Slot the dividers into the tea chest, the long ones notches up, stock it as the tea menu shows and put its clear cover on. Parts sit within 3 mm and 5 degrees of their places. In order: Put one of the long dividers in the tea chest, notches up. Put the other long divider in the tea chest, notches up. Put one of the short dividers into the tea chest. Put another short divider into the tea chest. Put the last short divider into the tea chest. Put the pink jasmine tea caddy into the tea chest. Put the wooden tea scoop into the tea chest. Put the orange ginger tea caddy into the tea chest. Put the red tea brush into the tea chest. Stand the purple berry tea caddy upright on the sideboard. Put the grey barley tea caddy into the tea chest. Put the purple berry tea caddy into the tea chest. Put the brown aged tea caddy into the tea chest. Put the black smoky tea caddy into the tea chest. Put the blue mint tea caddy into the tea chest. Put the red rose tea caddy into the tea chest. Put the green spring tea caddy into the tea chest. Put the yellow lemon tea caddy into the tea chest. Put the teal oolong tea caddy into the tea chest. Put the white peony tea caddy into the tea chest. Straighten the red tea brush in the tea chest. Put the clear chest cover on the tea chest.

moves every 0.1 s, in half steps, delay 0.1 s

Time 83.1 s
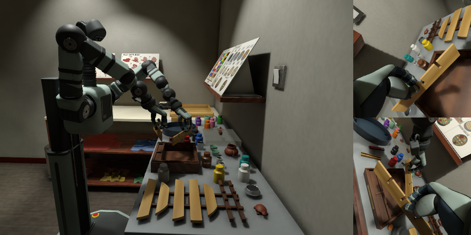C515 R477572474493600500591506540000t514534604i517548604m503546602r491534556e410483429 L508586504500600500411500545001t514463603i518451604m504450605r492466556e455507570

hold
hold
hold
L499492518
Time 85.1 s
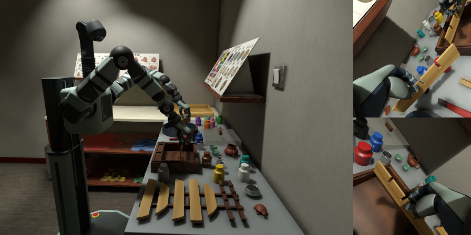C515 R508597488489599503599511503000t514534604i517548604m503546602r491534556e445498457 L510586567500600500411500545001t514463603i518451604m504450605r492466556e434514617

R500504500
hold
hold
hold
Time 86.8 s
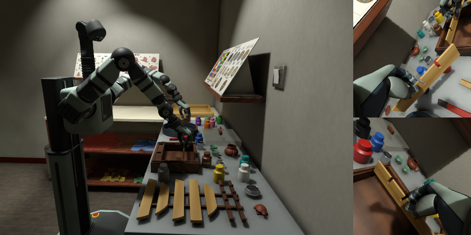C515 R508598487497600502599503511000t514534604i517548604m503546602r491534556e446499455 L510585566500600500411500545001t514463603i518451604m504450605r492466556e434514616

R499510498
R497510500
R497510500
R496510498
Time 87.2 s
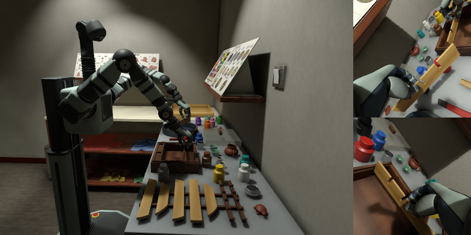C515 R508601487497600502599503512000t514534604i517548604m503546602r491534556e447500455 L510586566500600500411500545001t514463603i518451604m504450605r492466556e434514616

R498510497
R498512497
R498512497
R498512497
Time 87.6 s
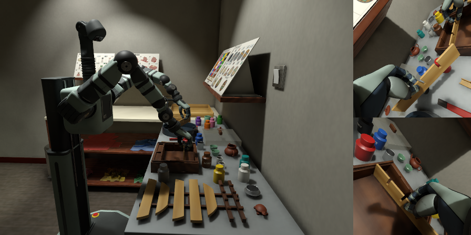C515 R508603487497600502599503512000t514534604i517548604m503545602r491534556e448502456 L510586566500600500411500545001t514463603i518451604m504450605r492466556e434514616

R496510495
R498498497
hold
hold
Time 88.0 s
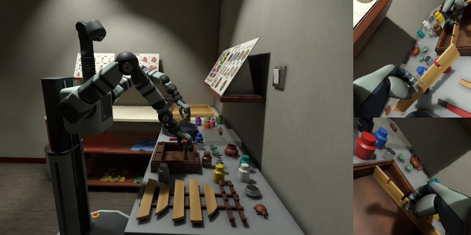C515 R508604487497600502599503512000t514534604i517548604m503546602r491534556e448502456 L510586566500600500411500545001t514463603i518451604m504450605r492466556e434514616

hold
hold
hold
R498486494
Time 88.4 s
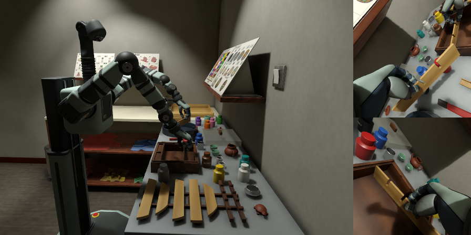C515 R508604487497600502599503512000t514534604i517548604m503546602r491534556e448502456 L510586566500600500411500545001t514463603i518451604m504450605r492466556e434514616

R498472494
R498464497
R499460498
R499458498
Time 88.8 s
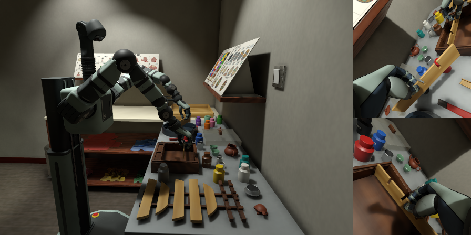C515 R508598487497600502599503512000t514534604i517548604m503545602r491534556e445498455 L510586566500600500411500545001t514463603i518451604m504450605r492466556e434514616

R499462498
R499478498504500499500
R498496497512502499500
R497514492522502499500
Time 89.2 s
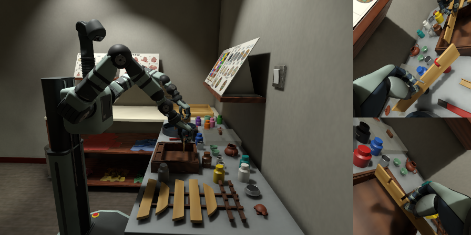C515 R508592487497600504599502512000t514534604i517548604m503545602r491534556e443496452 L510586566500600500411500545001t514463603i518451604m504450605r492466556e434514616

R498524491527500500500
R498522491524498499500
R498514494517500500500
hold
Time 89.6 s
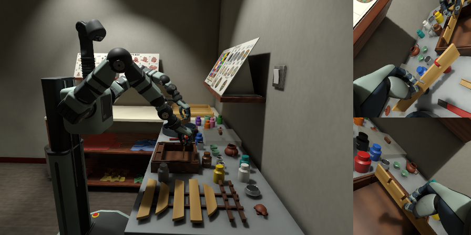C515 R509597486497598521599500513000t514534604i517548604m503545602r491534556e445501442 L510586566500600500411500545001t514463603i518451604m504450605r492466556e434514616

R497500500503500500500
hold
hold
hold
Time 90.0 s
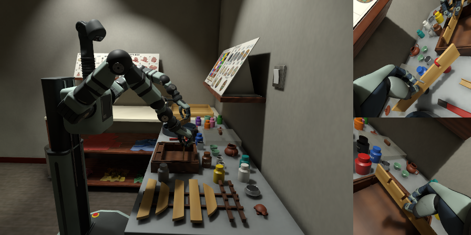C515 R508597486497597523599500512000t514534604i517548604m503545602r491534556e445501441 L510586566500600500411500545001t514463603i518451604m504450605r492466556e434514616

R498502501496496498500
R498506504492492499500
R498508507492492499500
R498506504
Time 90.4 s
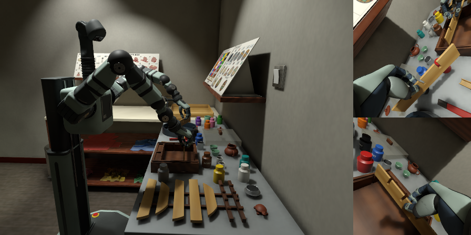C515 R509598487497598519599500517000t514534604i517548604m503545602r491534556e446501444 L510586566500600500411500545001t514463603i518451604m504450605r492466556e434514616

R497506500
R498508497
R498510497
R499510498
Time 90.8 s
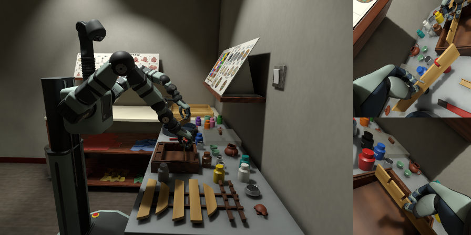C515 R509600487497598518599500517000t514534604i517548604m503545602r491534556e447503444 L510586566500600500411500545001t514463603i518451604m504450605r492466556e434514616

R497510500
R497510500
R496510498
R497510500
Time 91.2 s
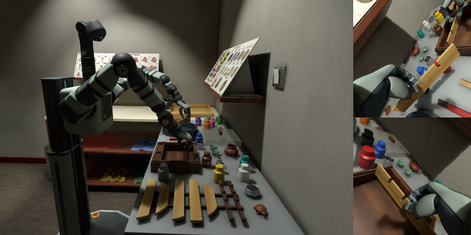C515 R509603487497598518599500517000t514534604i517548604m503545602r491534556e448504444 L510586566500600500411500545001t514463603i518451604m504450605r492466556e434514616

R497512500
R497510500
R498510501
R498510501
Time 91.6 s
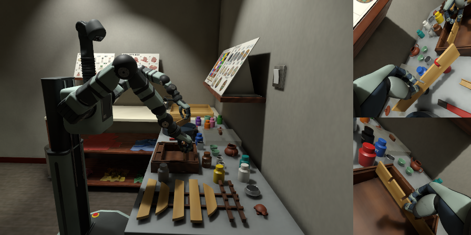C515 R509605487497598518599500517000t514534604i517548604m503545602r491534556e450506444 L510586566500600500411500545001t514463603i518451604m504450605r492466556e434514616

R497498500
R497496500
R498498501
hold
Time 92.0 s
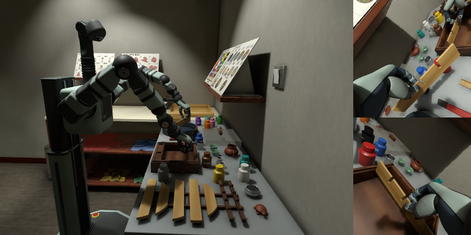C515 R509605487497598518599500517000t514534604i517548604m503545602r491534556e450506444 L510586566500600500411500545001t514463603i518451604m504450605r492466556e434514616

hold
hold
hold
R498496504492500499500
R499496508481500502500
